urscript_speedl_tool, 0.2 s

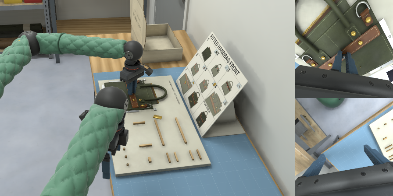R -68 854 877, 0 100 0, 18 0 98, 110. L -26 1062 1536, 0 100 0, -66 0 -75, 12. Base. Camera 1101, 2 58 81, 100 -4 0

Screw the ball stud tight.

speedl(in_tool([0.000, 0.000, 0.000, 0.00, 0.00, 0.00]), a=5) # right
rq_move(0) # right
speedl(in_tool([0.000, 0.002, 0.000, 0.03, 0.01, 0.95]), a=5) # left
rq_move(254) # left
set_base([0.000, 0.000, 0.00])
